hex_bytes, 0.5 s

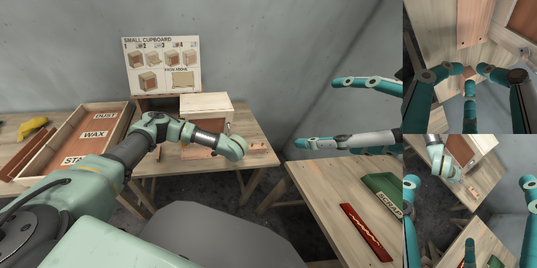R 253 181 199, -25 67 70, 89 -12 44, 142, tips 0 -82 147, 71 41 147, -71 41 147. L 166 571 445, 23 78 58, -65 -32 69, 23, tips 0 20 146, 16 -10 147, -17 -10 147. Base. Head 19 45. Camera 663, 0 71 70, 100 0 0

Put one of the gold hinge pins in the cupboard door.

800800800800800800000800800800800800800800800800424761A119F8757A9AD64800800800800800800800800800800800800800800
